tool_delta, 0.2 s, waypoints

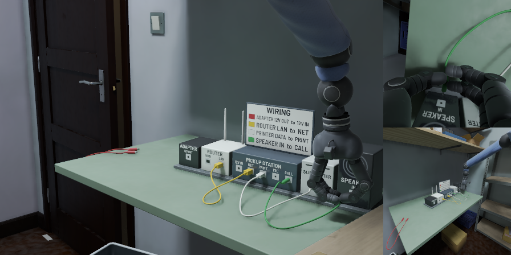R 346 426 1087, 10 99 1, -83 8 55, 0, tips 0 -12 159, 15 5 160, -15 10 160. Base. Camera 474, 0 22 98, 100 0 0

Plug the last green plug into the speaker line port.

R489498506500499497501t500504498i500498498m500495498 B500500500
